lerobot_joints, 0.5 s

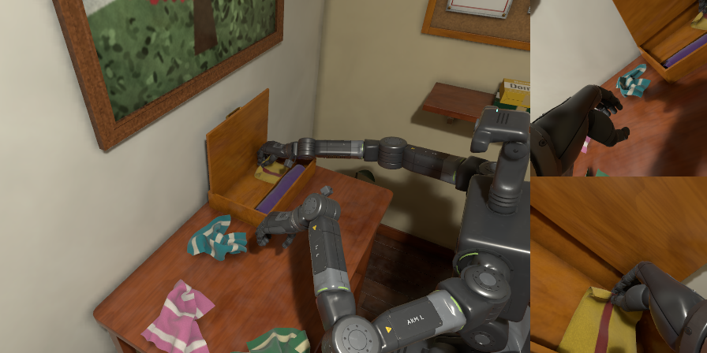R joints 89 19 -83 38 41 -26 45, 848 -221 46, 48 0 -88, 88 0 48, 0, tips 14 38 126, 21 52 126, 4 53 126, -13 50 122, -28 52 109. L joints 99 53 -72 111 61 -83 56, 559 221 162, 9 0 -100, -100 0 -9, 37, tips 15 -21 124, 21 -73 125, 4 -73 125, -13 -73 122, -27 -75 109. Torso joints 182. Camera 237 894 982, 37 -69 -62, -88 -47 0
{"right_j1.pos": 89.5, "right_j2.pos": 19.2, "right_j3.pos": -83.1, "right_j4.pos": 37.6, "right_j5.pos": 41.2, "right_j6.pos": -25.7, "right_j7.pos": 44.9, "right_grip.pos": 0, "right_thumb_x.pos": 14.0, "right_thumb_y.pos": 37.7, "right_thumb_z.pos": 125.7, "right_index_x.pos": 20.6, "right_index_y.pos": 52.2, "right_index_z.pos": 126.1, "right_middle_x.pos": 3.7, "right_middle_y.pos": 53.2, "right_middle_z.pos": 126.1, "right_ring_x.pos": -12.7, "right_ring_y.pos": 50.3, "right_ring_z.pos": 122.0, "right_little_x.pos": -27.6, "right_little_y.pos": 51.5, "right_little_z.pos": 109.3, "left_j1.pos": 99.2, "left_j2.pos": 53.0, "left_j3.pos": -71.8, "left_j4.pos": 111.5, "left_j5.pos": 60.7, "left_j6.pos": -83.5, "left_j7.pos": 56.2, "left_grip.pos": 38, "left_thumb_x.pos": 15.3, "left_thumb_y.pos": -21.0, "left_thumb_z.pos": 124.1, "left_index_x.pos": 20.9, "left_index_y.pos": -72.7, "left_index_z.pos": 124.9, "left_middle_x.pos": 3.8, "left_middle_y.pos": -72.6, "left_middle_z.pos": 125.1, "left_ring_x.pos": -12.5, "left_ring_y.pos": -73.4, "left_ring_z.pos": 121.8, "left_little_x.pos": -27.5, "left_little_y.pos": -75.1, "left_little_z.pos": 109.1, "t1.pos": 181.6}

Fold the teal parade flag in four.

{"right_j1.pos": 88.2, "right_j2.pos": 20.7, "right_j3.pos": -83.5, "right_j4.pos": 40.6, "right_j5.pos": 29.5, "right_j6.pos": -23.6, "right_j7.pos": 56.2, "right_grip.pos": 17, "right_thumb_x.pos": 15.0, "right_thumb_y.pos": 31.2, "right_thumb_z.pos": 124.1, "right_index_x.pos": 20.9, "right_index_y.pos": 62.6, "right_index_z.pos": 124.9, "right_middle_x.pos": 3.7, "right_middle_y.pos": 62.4, "right_middle_z.pos": 125.1, "right_ring_x.pos": -12.7, "right_ring_y.pos": 61.3, "right_ring_z.pos": 121.5, "right_little_x.pos": -27.6, "right_little_y.pos": 64.1, "right_little_z.pos": 109.4, "left_j1.pos": 99.2, "left_j2.pos": 53.0, "left_j3.pos": -71.8, "left_j4.pos": 111.4, "left_j5.pos": 60.6, "left_j6.pos": -83.4, "left_j7.pos": 56.2, "left_grip.pos": 38, "left_thumb_x.pos": 15.4, "left_thumb_y.pos": -21.3, "left_thumb_z.pos": 124.1, "left_index_x.pos": 20.9, "left_index_y.pos": -72.8, "left_index_z.pos": 124.9, "left_middle_x.pos": 3.9, "left_middle_y.pos": -72.2, "left_middle_z.pos": 125.0, "left_ring_x.pos": -12.5, "left_ring_y.pos": -73.5, "left_ring_z.pos": 121.8, "left_little_x.pos": -27.4, "left_little_y.pos": -74.8, "left_little_z.pos": 109.1, "t1.pos": 181.9}
